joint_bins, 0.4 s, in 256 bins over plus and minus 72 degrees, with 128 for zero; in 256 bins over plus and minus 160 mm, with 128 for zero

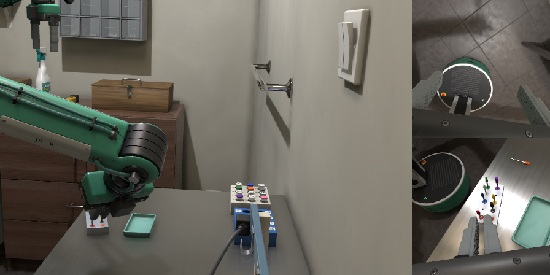R joints 70 91 -93 57 141 -97 -123, 369 -729 52, 6 71 -70, 99 -12 -4, 8. L joints 102 6 -77 78 -81 106 -105, 574 -72 306, 0 0 -100, 0 -100 0, 110. Torso joints 586. Camera -43 -1442 392, 67 71 -23, 73 -68 4

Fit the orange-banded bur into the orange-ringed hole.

132 124 135 128 115 118 186 21 128 128 128 128 128 128 128 255 128
